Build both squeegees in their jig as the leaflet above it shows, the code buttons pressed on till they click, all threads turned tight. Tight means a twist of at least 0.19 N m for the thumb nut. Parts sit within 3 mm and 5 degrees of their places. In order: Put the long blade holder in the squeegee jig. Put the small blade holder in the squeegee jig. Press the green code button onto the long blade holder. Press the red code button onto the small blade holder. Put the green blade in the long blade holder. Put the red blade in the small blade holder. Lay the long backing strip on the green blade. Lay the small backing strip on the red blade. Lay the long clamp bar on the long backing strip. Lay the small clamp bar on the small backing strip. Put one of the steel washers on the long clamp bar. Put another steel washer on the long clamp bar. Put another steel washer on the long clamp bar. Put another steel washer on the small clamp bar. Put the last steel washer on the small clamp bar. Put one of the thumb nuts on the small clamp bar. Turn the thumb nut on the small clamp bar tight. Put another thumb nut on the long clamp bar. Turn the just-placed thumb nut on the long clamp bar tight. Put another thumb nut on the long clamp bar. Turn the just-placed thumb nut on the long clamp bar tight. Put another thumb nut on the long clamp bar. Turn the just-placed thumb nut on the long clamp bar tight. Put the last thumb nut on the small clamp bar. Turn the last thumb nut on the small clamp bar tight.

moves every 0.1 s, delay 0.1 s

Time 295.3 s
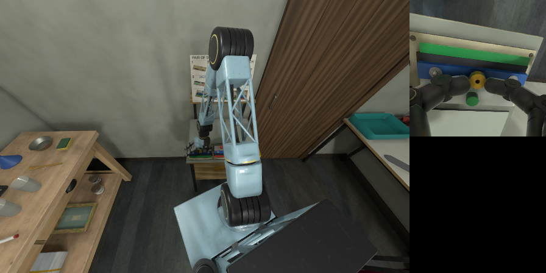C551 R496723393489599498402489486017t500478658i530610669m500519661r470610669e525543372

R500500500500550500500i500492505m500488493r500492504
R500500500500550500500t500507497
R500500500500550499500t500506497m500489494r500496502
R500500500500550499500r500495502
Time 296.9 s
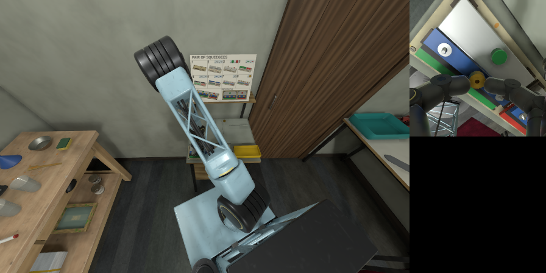C551 R497723393508599507575489565017t500478658i530599675m500518661r470595676e475545352

R500500500500536499500
R500500500500539499500
R500500500500540499500
R500500500500541499500
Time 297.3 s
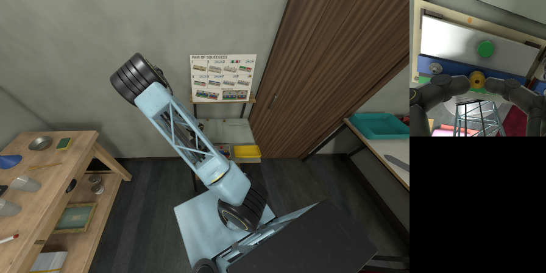C551 R497723393511599502598489518017t500478658i530599675m500518661r470595676e459553344

R500500500500542499500m500490494e473523488
R500500500500543499500
R500500500500539499500
R500500500500524500500
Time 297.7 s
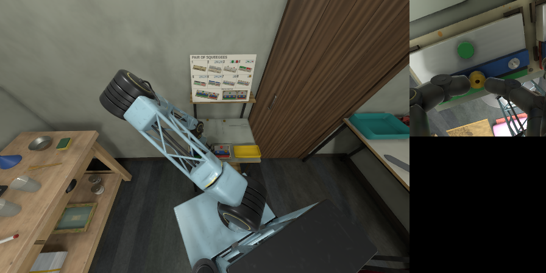C551 R497723393510599495590489459017t500478658i530599675m500519661r470595676e448562339

R500500500500509500500
hold
hold
Rt500504498m500493496
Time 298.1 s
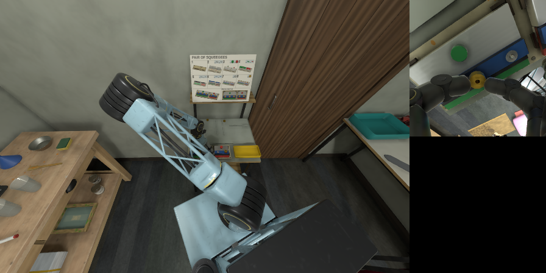C551 R497723393510599494584489446017t500478658i530599675m500519661r470595676e446565339

Rt500501499m500498499
Rt500499500m500501500
hold
Rt500498500m500501500
Rt500497500i500508495m500504500r500510495
Ri500514491r500519489
Ri500515490m500503499r500520488
Ri500515489m500501499r500518487
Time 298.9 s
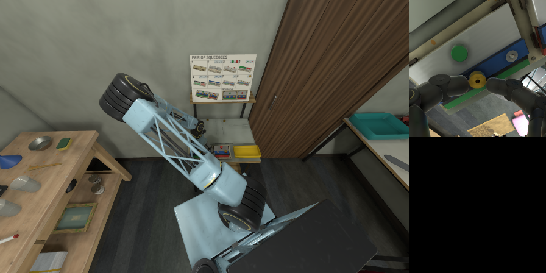C551 R497723393510599494584489447022t500476658i530606671m500522661r470603672e446565339

Ri500513490r500513491
R501500500500496500500
R501500500500481500500i500505496r500504497e504495500
R501501500500465500500i500502498r500501499
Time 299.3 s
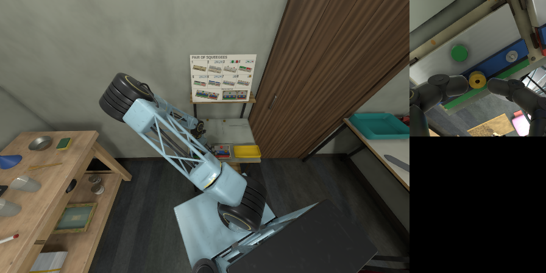C551 R497723393510599494585489448024t500475658i530622659m500523660r470623658e446564339

R500501499500458500500r500501499
R500500500500459500500i500501499
R501499500500460500500e523480510
R500499500500461501500
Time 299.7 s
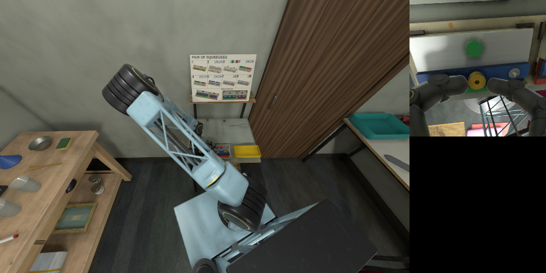C551 R497723393512599500599488499024t500475658i530624657m500523660r470624657e452558341

R500499500500461501500e532479515
R501500500500463500500
R501500500500465500500
R500499500500466501500
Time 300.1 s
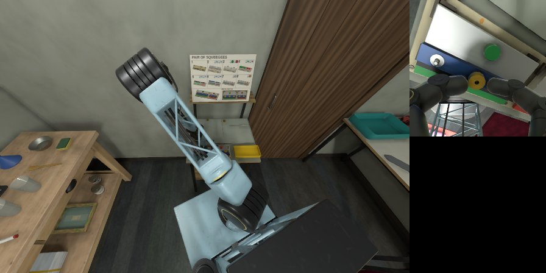C551 R497723393510599506585488552024t500475658i530625657m500523660r470624657e464550347

R501499500500468501500
R501499500500469501500
R500500500500469501500
R501500501500468501500
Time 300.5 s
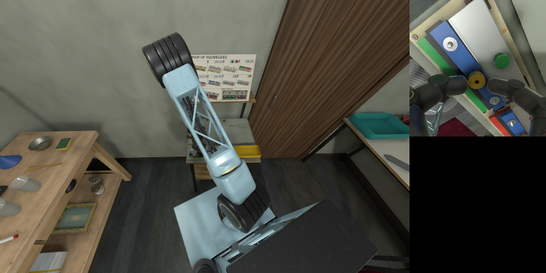C551 R497723393506599510552488585024t500475658i530625657m500523660r470624657e482543356

R501500501500466501500
R500500500500464501500
R500499500500460501500
R500499500500455501500
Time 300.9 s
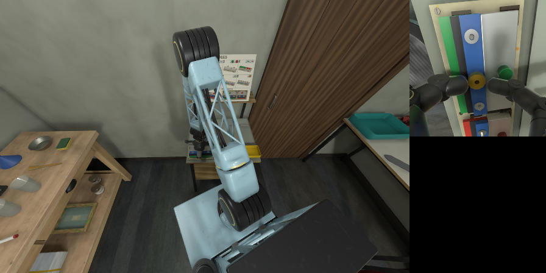C551 R497723394501599512505488599024t500475658i530625657m500523660r470624657e500541364

R500500500500451500500
R501500500499450500500
R501500501499450501500
R501500501499451501500
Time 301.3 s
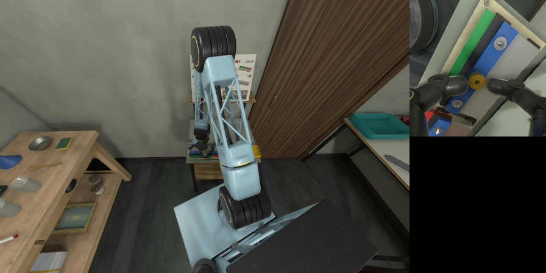C551 R496723394495599510448488585024t500475658i530625657m500523660r470624657e512541368

R501500501500451501500
R500500500500450500500
R500500500500450500500
R500500500499450500500e515504507
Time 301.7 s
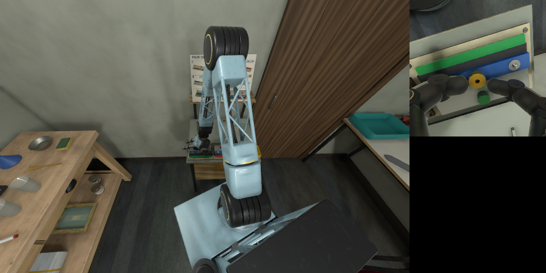C551 R497723394489599503403489521024t500475658i530625657m500523660r470624657e521542371

R500500500499451501500
R500500500499451501500t500501500m500499500
R501500501500465500500t500504500m500496500
R500500500500484500500t500505500m500495500
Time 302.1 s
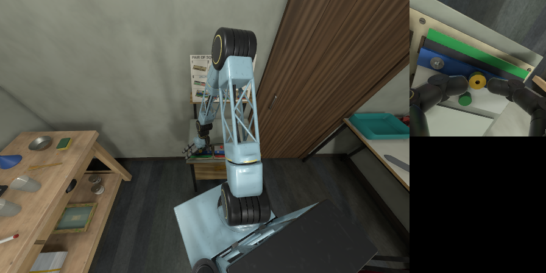C551 R496723393490599494413488451024t500475658i530625657m500523660r470624657e528544374

Rm500495500
R500500500t500504500m500495500
Rt500499500m500499500
Rt500503497i500496503m500491495r500497503
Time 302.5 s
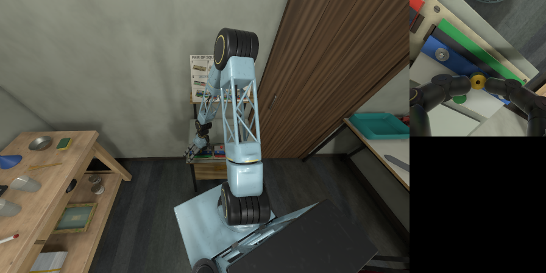C551 R496723393491599493421488439016t500479658i530625657m500519661r470624657e529544374

Rt500508495i500493506m500483491r500493506
R500500500500501500500t500511494i500493506m500480488
R500499500500515500500i500492506r500492506
R500498500500534500500t500512494i500492506m500479488r500492506
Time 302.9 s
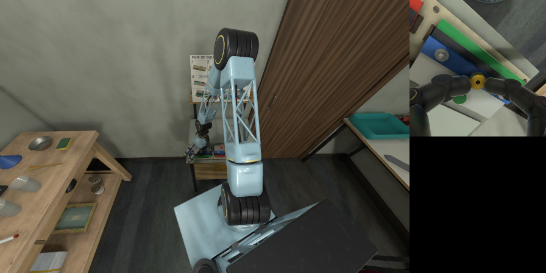C551 R496723393491599493421488440016t500479657i530619661m500519660r470619662e529544374

R500498500500547500500t500511494i500492506m500480489r500492506
R500498500500550500500i500492505r500492505
R500499501500550500500t500510494i500492505m500482489r500492505
R500499501500550500500t500510495i500492505m500483490r500493504
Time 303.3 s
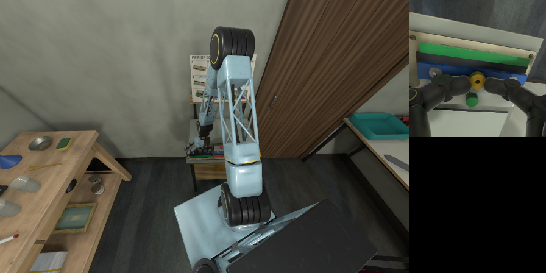C551 R496723393488599499401488493015t500479658i530610668m500518661r470610669e525542372

R500499500500550499500t500509495i500492505m500484491r500493504
R500499500500550499500i500492504m500485491r500494503
R500499500500550500500m500485492r500495502
R500499500500550500500t500508495m500486492r500496502
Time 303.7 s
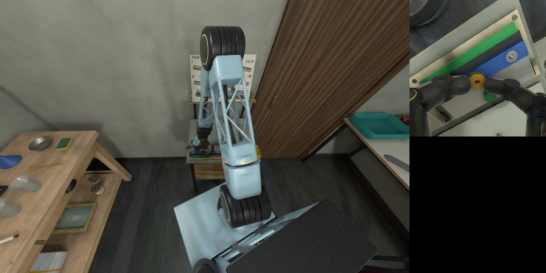C551 R497723394491599507422489561015t500479658i530600674m500518661r470601674e517541369

R500499500500550500500i500497501r500496502
R499499500500550499500t500508496r500496502
R499499500500546499500m500487493
R499499500500541500500
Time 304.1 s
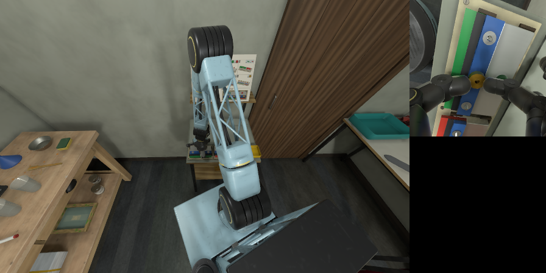C551 R497723393498599511482489598015t500479658i530595676m500517661r470596676e506540365

R499499500500537500500m500488493
R500499500500534500500e456505481
R499499500500532499500e453507479
R499499500500533499500
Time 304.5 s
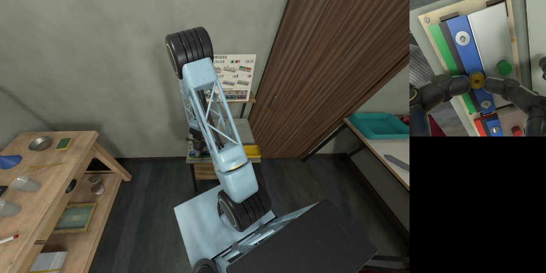C551 R497723393504599510536489593015t500479658i530595676m500517661r470595676e492541360

R499499500500533499500
R499499500500532499500
R500500500500532499500e454517476
R500500500500534499500
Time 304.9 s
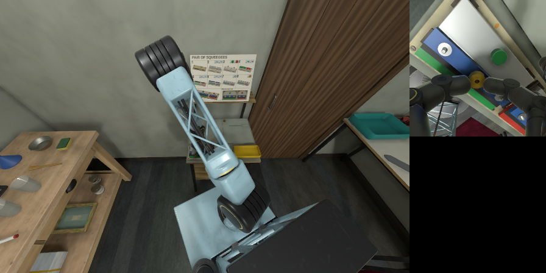C551 R497723393508599507574489566015t500479658i530595676m500517661r470595677e473546351

R500500500500537499500
R500499500500539499500t500507496e462522480
R500499500500541499500
R500500500500542499500
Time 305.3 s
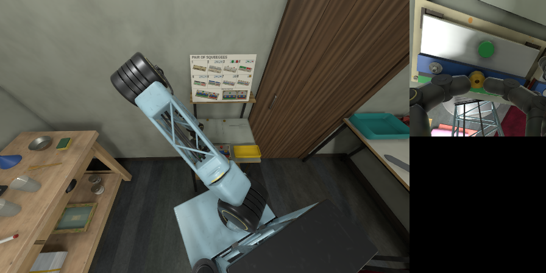C551 R497723393511599502597489520015t500479658i530595676m500517661r470595677e457554343

R500500500500542499500m500489493
R500500500500543499500e480520493
R500499500500534499500
R500500500500518500500
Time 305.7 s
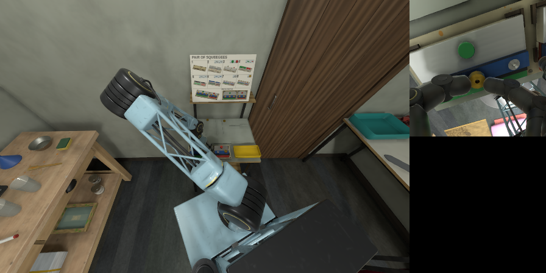C551 R497723393510599496591489460015t500479658i530595676m500517661r470595677e447563339

hold
Rt500507496m500487493
hold
Rt500504498m500493496
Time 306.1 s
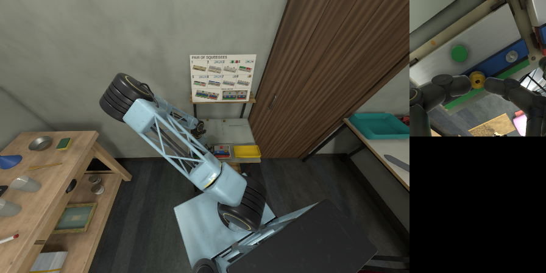C551 R496723393509599494584489446015t500479658i530595676m500518661r470595677e446565339

Rt500499500m500499500
Rm500501500
hold
Rt500498500m500502500
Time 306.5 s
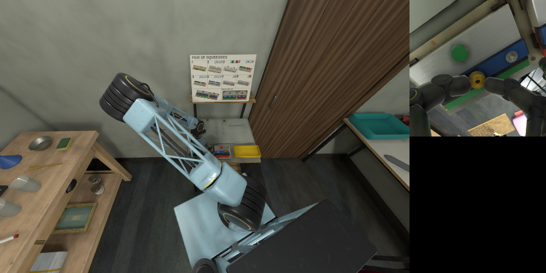C551 R497723393509599494584489446016t500479658i530595676m500519661r470595677e446565339

Rt500497500i500508496m500504500r500509496
Rt500496500i500516491m500504499r500517491
Ri500517491r500518489
Ri500516490r500514491
Ri500513490r500512491
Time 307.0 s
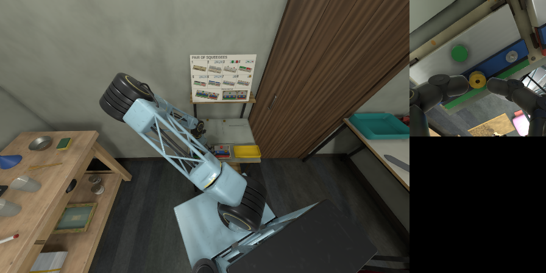C551 R497723393509599494584489446023t500475658i530611668m500522660r470611668e446565339

R500500500500491500500i500511491r500511491
R501502500500475500500r500506495e506493501
R501502499500462500500i500505496r500505496
R500501499500459500500r500505496
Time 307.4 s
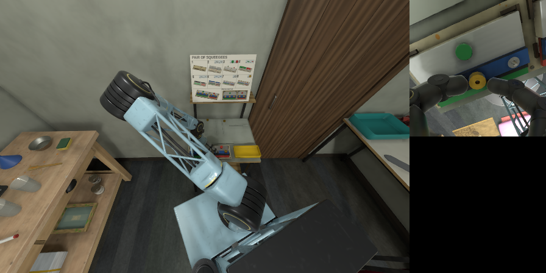C551 R497723393511599496594489467024t500475658i530623658m500523660r470621660e447563339

R500500500500459500500r500503497
R500500500500460500500t500501500e523480511
R501500500500461500500
R501499500500462501500e533479516
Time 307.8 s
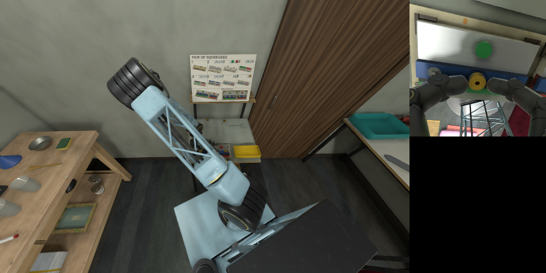C551 R497724393512599502598488518024t500475658i530625657m500523660r470624657e455556343

R501499500500464501500
R500499500500465501500
R500500500500466500500
R501500500500468501500
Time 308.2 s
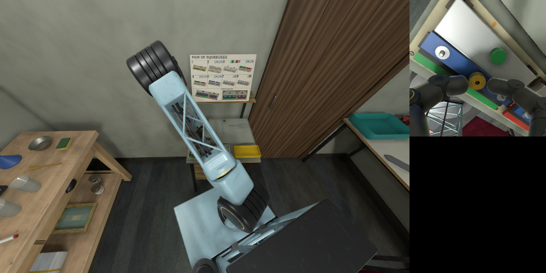C551 R497723393508599508571488570024t500476658i530625657m500523660r470625657e470548350

R501500500500470501500
R501499501500470501500
R500499500500468501500
R500499500500466501500
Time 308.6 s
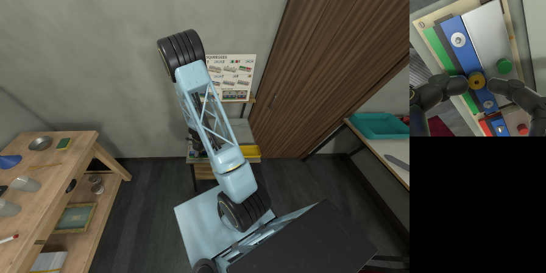C551 R497723393505599511539488591024t500476658i530625657m500523660r470625657e488543359

R501500500500463501500
R500500501500458501500
R500500501500453501500
R501500500500452500500
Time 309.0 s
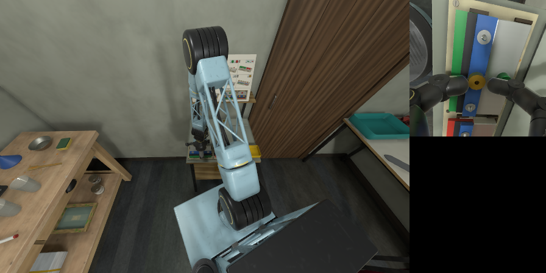C551 R497723394498599512477488597024t500476658i530625657m500523660r470625657e505541366

R501500500499452500500
R500500500499452501500
R501500501499452501500
R501500501500452501500
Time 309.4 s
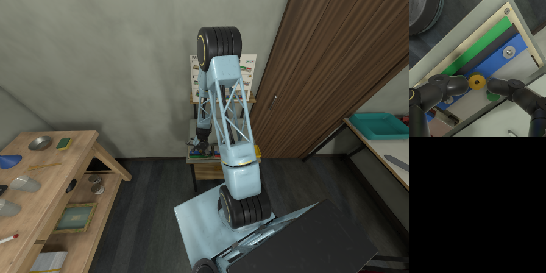C551 R497723394492599508425489566024t500476658i530625657m500523660r470625657e515541369

R500500500500463500500t500503500m500496500
R500500499500481500500t500505500m500495500
Rm500495500
R500500500t500501500m500498500
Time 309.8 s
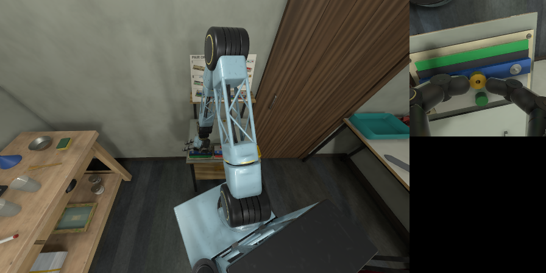C551 R496723394489599503403489519018t500478658i530625657m500520661r470625657e521542371

Rt500501498i500498502m500494497r500498502
Ri500495504r500495504
R500500500500510500500t500503498i500494505m500494497r500494505
R500499500500526500500i500494505r500494505
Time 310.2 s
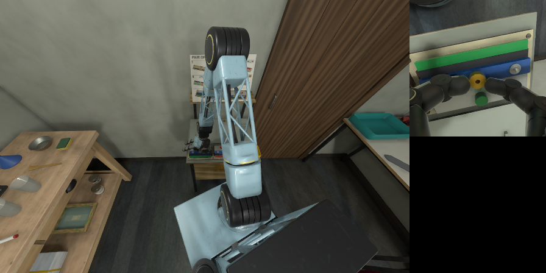C551 R496723394489599502403489520017t500478657i530623658m500519660r470623658e522542371

R500498500500538500500r500496503
R500499499500542500500i500496503m500494497r500496503
R500499499500542500500t500504498i500496503m500494497r500496503
R500499500500542500500t500505498i500496503m500492497r500496503
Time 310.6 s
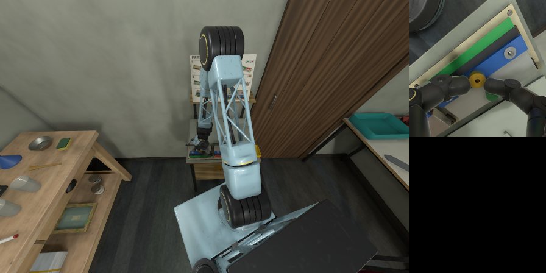C551 R497723394491599508427488567017t500478657i530616664m500518660r470616664e517541369

R500500500500542500500i500496503m500491496r500496503
R499500499500542499500t500506497i500496503m500490495r500496502
R499500500500542499500t500507497i500496502m500490495r500496502
R499500500500542499500t500507497i500496502m500489495r500497502
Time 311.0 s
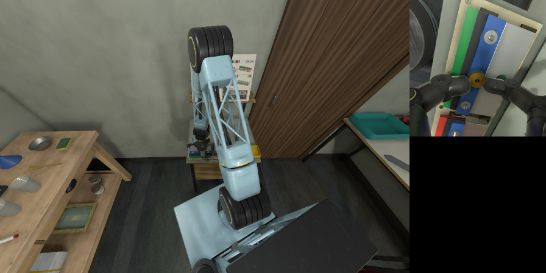C551 R497723393497599511478489597015t500478658i530612667m500517660r470611667e508540366

R499500500500533500500i500496502m500488494r500497502
R499500500500516500500t500508496i500497502r500496503
R499500501501504500500t500509496i500496503m500487493r500496503
Ri500496503m500486492r500495503
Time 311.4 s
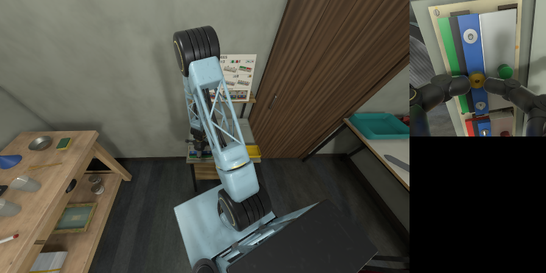C551 R497723393501599511515489598016t500478658i530608669m500518661r470608669e499541363

Rt500510495i500495503m500485492r500495503
Ri500495503m500484491r500495502
R500500501500508500500t500511495i500495502r500495503
R499500500500522500500i500495502r500495503
